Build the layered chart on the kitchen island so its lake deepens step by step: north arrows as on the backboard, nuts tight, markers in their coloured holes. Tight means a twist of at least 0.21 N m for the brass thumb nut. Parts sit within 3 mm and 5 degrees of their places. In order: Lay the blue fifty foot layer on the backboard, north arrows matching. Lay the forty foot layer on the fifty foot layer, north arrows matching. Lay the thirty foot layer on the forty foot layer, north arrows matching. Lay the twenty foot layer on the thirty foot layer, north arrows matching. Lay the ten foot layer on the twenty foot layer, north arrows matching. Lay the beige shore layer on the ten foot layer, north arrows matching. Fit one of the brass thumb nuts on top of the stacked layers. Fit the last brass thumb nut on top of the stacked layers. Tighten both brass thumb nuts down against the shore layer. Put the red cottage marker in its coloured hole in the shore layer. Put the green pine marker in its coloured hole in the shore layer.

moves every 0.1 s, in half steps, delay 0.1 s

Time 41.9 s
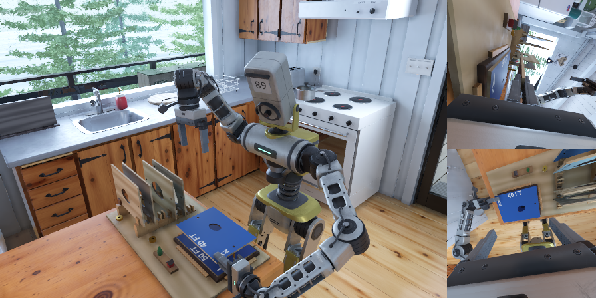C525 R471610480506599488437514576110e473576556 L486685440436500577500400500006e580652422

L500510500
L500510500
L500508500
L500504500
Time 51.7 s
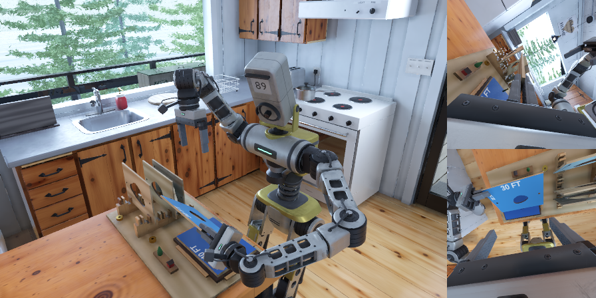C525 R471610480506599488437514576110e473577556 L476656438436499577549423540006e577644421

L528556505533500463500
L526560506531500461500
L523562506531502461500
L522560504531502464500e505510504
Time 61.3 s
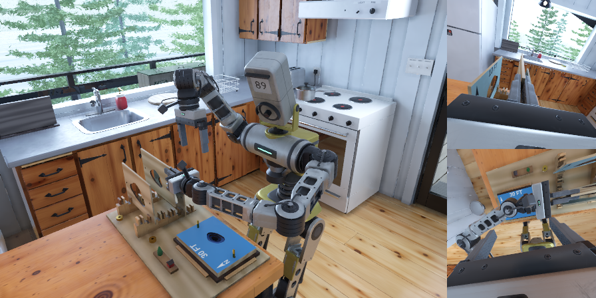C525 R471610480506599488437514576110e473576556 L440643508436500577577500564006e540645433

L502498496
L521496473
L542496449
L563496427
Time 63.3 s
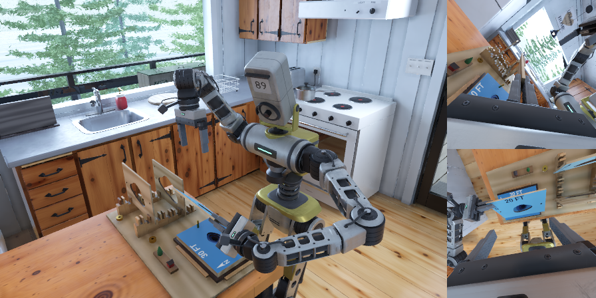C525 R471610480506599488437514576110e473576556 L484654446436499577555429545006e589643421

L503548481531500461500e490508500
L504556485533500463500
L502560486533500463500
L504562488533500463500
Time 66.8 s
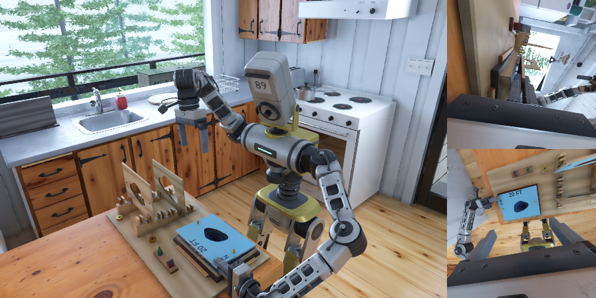C525 R471610480506599488437514576110e473576556 L485690440436501576504400505008e578654423

L500498500508500494500
L502498499507500495500
L509500491505500497500
L515500482
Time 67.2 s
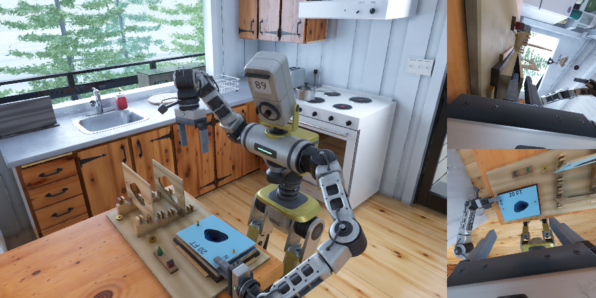C525 R471610480506599488437514576110e473576556 L486690440436500577500400500014e578654422

L520500476
L522500475
L522500475
L520500479
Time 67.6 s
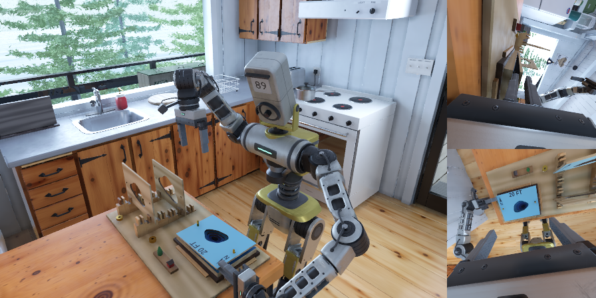C525 R471610480506599488437514576110e473576556 L490690435435500576500400500014e580654422

L511500488
hold
hold
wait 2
L500476500492500510518
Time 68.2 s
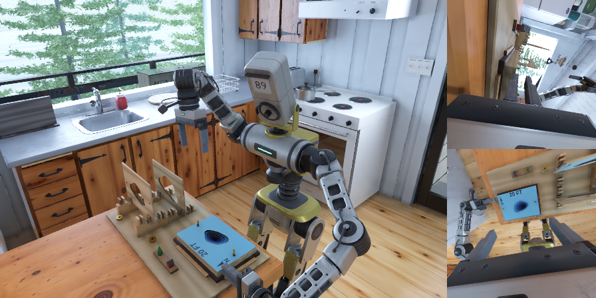C525 R471610480506599488437514576110e473576556 L492690433436500576500400500014e581654422

L498448501482500523500
L487424509471500535500
L472416519462500544500e514466495
L454424532460500547500
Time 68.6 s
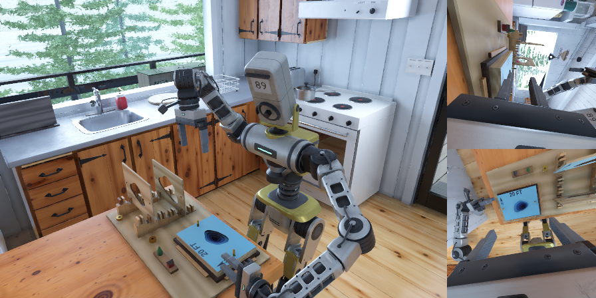C525 R471610480506599488437514576110e473576556 L491680433436500576515402512032e584650422

L440440544458500549500
L431450551459500550500
L427454556459500550500
L420460563460500547500
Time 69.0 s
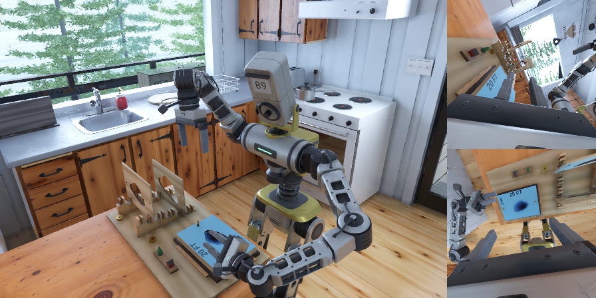C525 R471610480506599488437514576110e473576556 L478666442436500577549423541032e580647421

L413464571462500546500e434500507
L412472576465500541500
L411478579469500539500
L411482579471500535500
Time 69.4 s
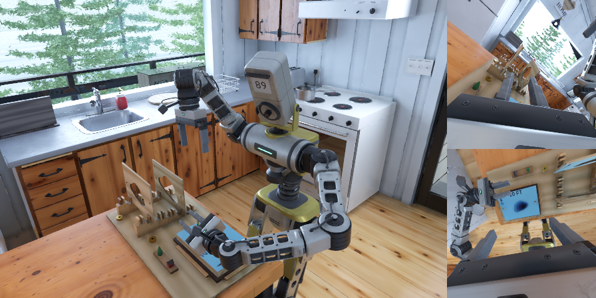C525 R471610480506599488437513576110e473576556 L460658457436500577570458558032e566648423

L411484579472498534500
L417484577476498532500e421502533
L425488571478500525500
L440492557486500515500
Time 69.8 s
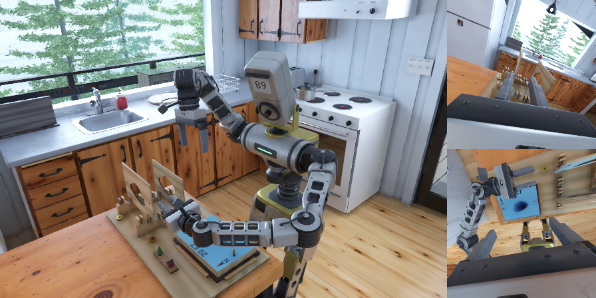C525 R471610480506599488437514576110e473576556 L441654475436499577577491563032e548650429

L459498543
L480500524
hold
hold
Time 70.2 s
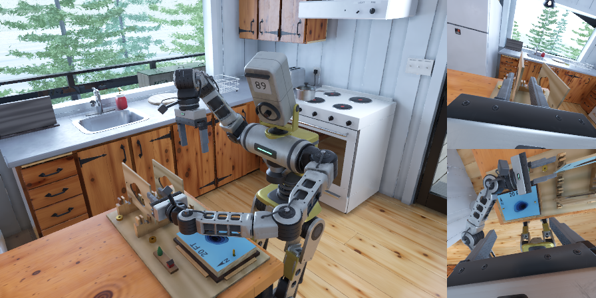C525 R471610480506599488437514576110e473576556 L431653485436500577577500564032e538650435

hold
L491500509
L480500521
L473500531
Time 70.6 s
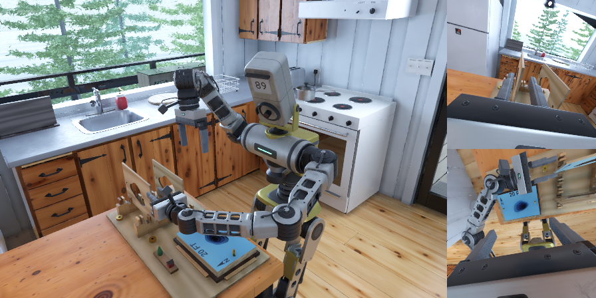C525 R471610480506599488437514576110e473576556 L431653485436500577577499564032e538650435

L472500534
L476500532
L479500527500500503500
L488502514
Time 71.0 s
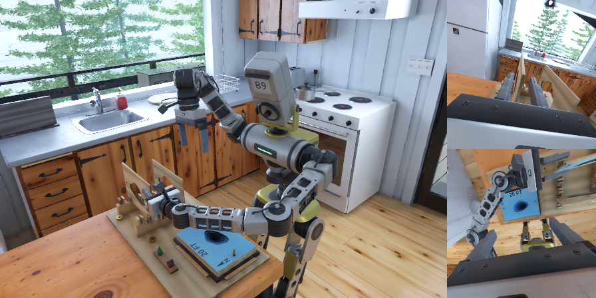C525 R471610480506599488437514576110e473576556 L425653492436500577577499564032e532650440

L495502503
L500500500
L501500502500500500468
L500500500
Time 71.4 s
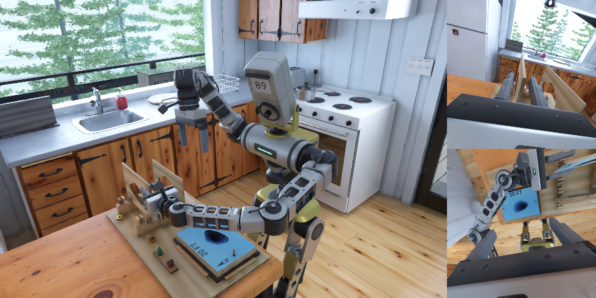C525 R471610480506599488437514576110e473576556 L423653494436499577577500564032e530651442

hold
hold
hold
hold
L502482499
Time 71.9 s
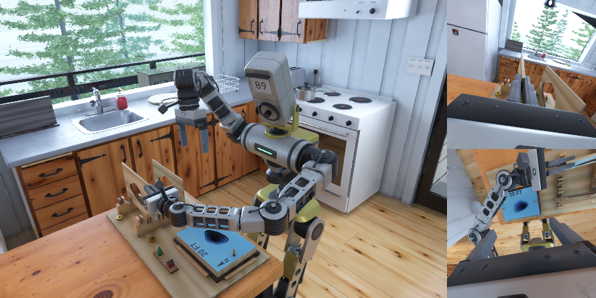C525 R471610480506599488437514576110e473576556 L423653494436499577577500564006e530651442

L502464499
L500452500
L498458501
L500474500
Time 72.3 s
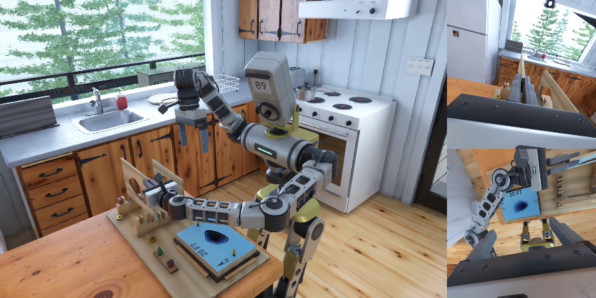C525 R471610480506599488437514576110e473576556 L423646494436500577577500564006e530647441

L501490502
hold
hold
L522498475
L545496446e547494460
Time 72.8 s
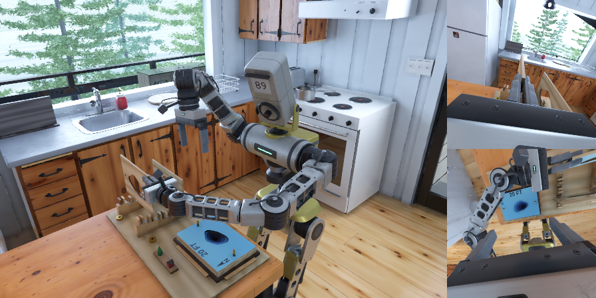C525 R471610480506599488437514576110e473576556 L423643494436500577577500564006e530645441

L564496421
L573494412
L575496409
L577494407
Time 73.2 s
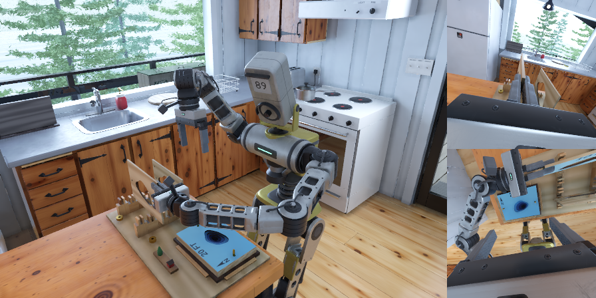C525 R471610480506599488437514576110e473576556 L436643479436500577577500564006e543644431

L578494409e578494468
L578494409502500499500
L578496409505500497500
L577502415510500490500
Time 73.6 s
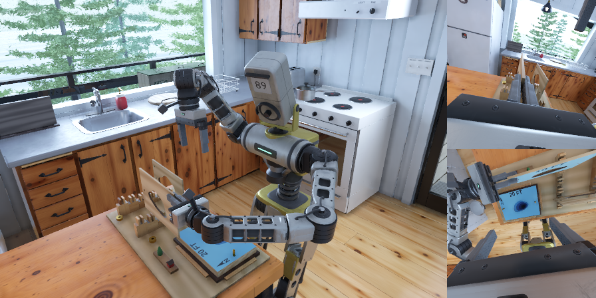C525 R471610480506599488437514576110e473576556 L453642459436500577577500564006e560643424

L566512434521500478500
L555518457530500467500
L543524475535500459500e538492495
L537526484536500458500
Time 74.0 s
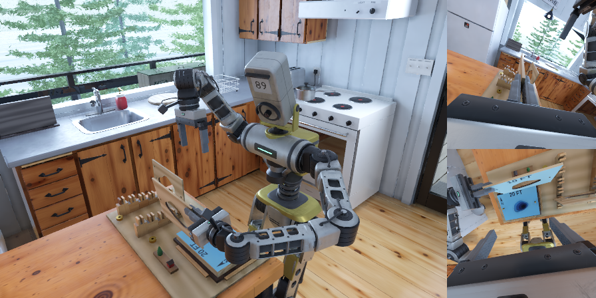C525 R471610480506599488437514576110e473576556 L468644444436499577575479563006e573643421

L534528489536500458500
L530534491535500459500
L527540493533500460500
L525542494534500462500
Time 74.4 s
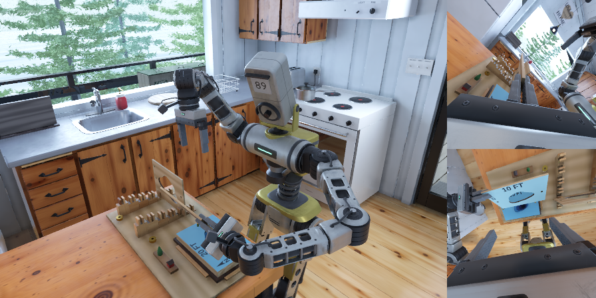C525 R471610480506599488437514576110e473576556 L475650441436500577562441552006e579642421

L524546496534500462500
L522550497531500461500
L520556498531500461500e508504501
L519560499533500463500
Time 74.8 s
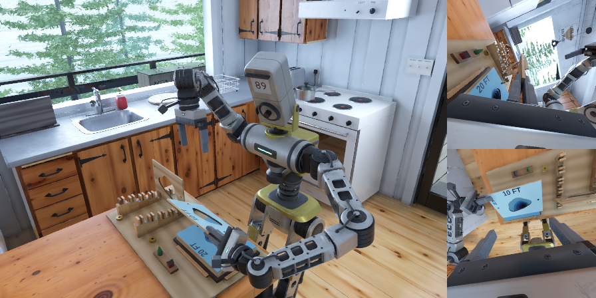C525 R471610480506599488437514576110e473576556 L481661440436500577540414533006e583645421

L517560500533500463500
L516562501531502464500
L512556499525500470500
L507550500518500477500
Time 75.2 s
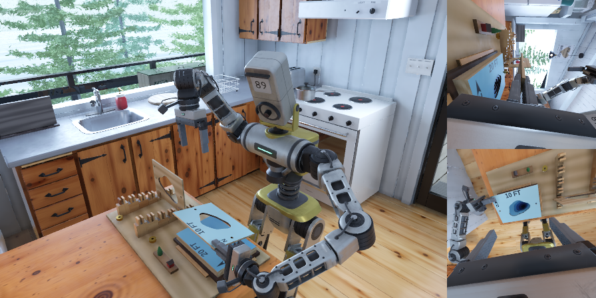C525 R471610480506599488437514576110e473576556 L485674440436500577513401511006e583647421

L504542499512500486500
L500534500509500491500
L500520500
L500506500
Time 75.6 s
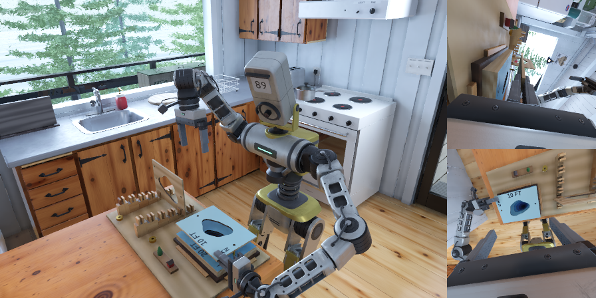C525 R471610480506599488437514576110e473576556 L486684440436500577500400500006e581651422

hold
hold
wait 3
L499504498
L497508500
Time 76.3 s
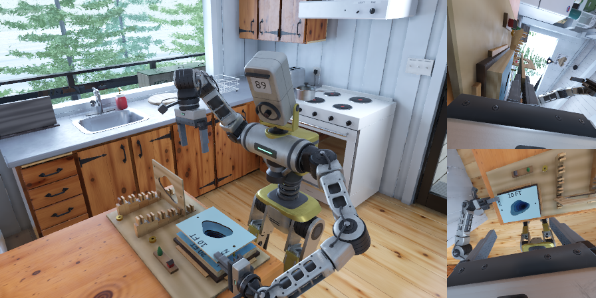C525 R471610480506599488437514576110e473576556 L486685440436500577500400500006e580652422

L497510500
L500510500
L500510500
L500508500
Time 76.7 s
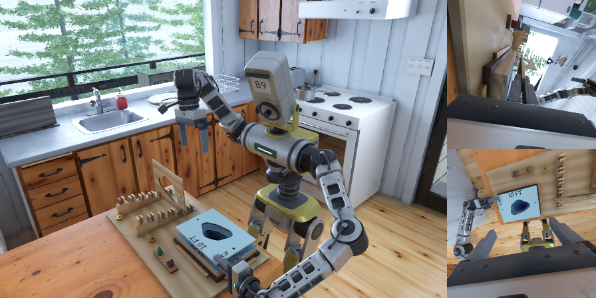C525 R471610480506599488437514576110e473576556 L485687440436500577500400500006e579653422

L500504500
hold
hold
L500506500498500504500
L500510500493500507500
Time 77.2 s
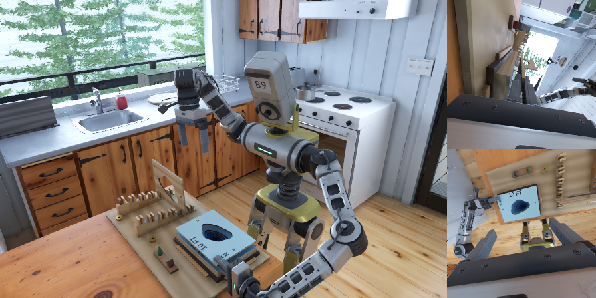C525 R471610480506599488437514576110e473576556 L485688440436500577501400500006e579653422

hold
hold
hold
L500496500505500497510
L502492499508500494508e498490497
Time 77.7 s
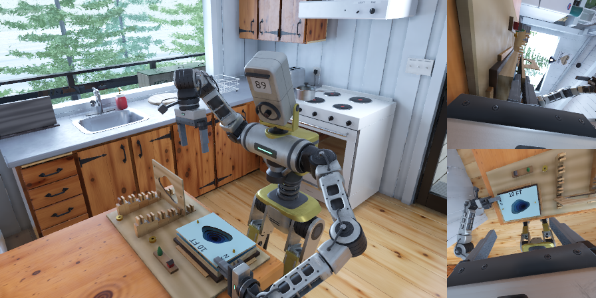C525 R471610480506599488437514576110e473576556 L485689440436501577503400504006e579654423

L509494491507500495500
L515498482
L520500476
L522500475
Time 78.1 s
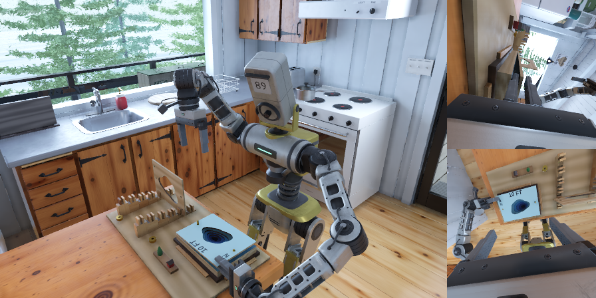C525 R471610480506599488437514576110e473576556 L487688438436499577500400500014e579653422

L522500475
L518500477
L511500488
hold
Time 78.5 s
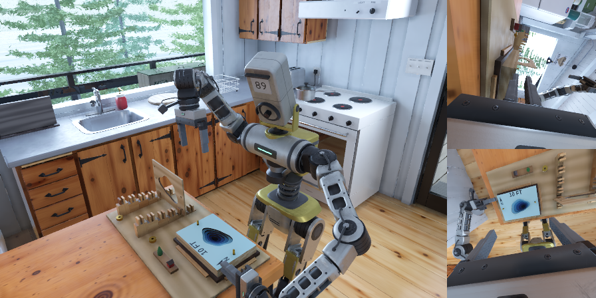C525 R471610480506599488437514576110e473576556 L491688433436499577500400500014e581653422

hold
L500474500491500509518
L500448503482500520500
L494426516471498535500
